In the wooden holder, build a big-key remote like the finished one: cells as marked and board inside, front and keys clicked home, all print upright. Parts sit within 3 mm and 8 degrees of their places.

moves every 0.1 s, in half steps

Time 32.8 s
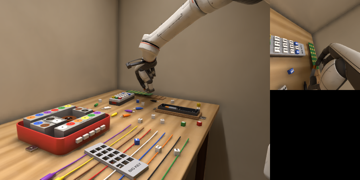C512 R515560506528594521469488594025t523535655i524599656m509564589r486560579l469560572e568460386

R480500382500566508500
R488498372498570508500
R498500368498572508500
R508500368498572508500
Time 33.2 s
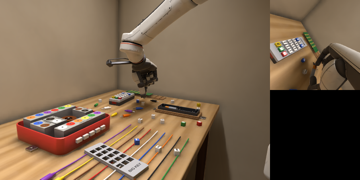C512 R512560480527596508520486597025t523535655i524599656m509564589r486560579l469560572e559456375

R516502366496572508500
R526500368496572508500
R534502368498574508500
R542500370498574508500
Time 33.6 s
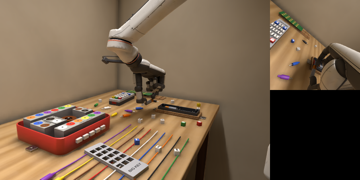C512 R517560451519598497568489572025t523535655i524599656m509564589r486560579l469560572e556451367

R550502372498574508500
R556500374500576508500
R562500376502578508500
R570500376504582508500
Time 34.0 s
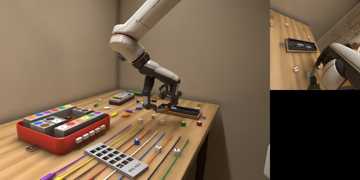C512 R528561424508600494597494524025t523535655i524599656m509564589r486560579l469560572e560442362

R574500382506582506500
R576498394506580506500
R572498408504574504500
R556498436502556502500
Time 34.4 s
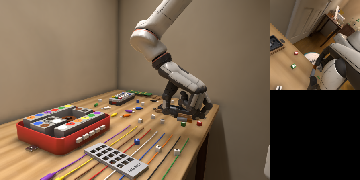C512 R543561402501600501594500466025t523535655i524599656m509564589r486560579l469560572e570431357

R536498464500536500500
R518498482
R506500494
R502500498
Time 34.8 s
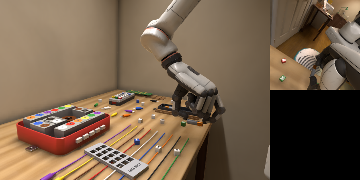C512 R547561398501600502588500452025t523535655i524599656m509564589r486560579l469560572e574429356

hold
hold
hold
R502500500
hold
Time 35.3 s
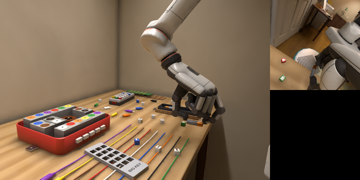C512 R547561398501600501588499452025t523535655i524599656m509564589r486560579l469560572e573429357

hold
hold
B501499500
B508496500
B519490500
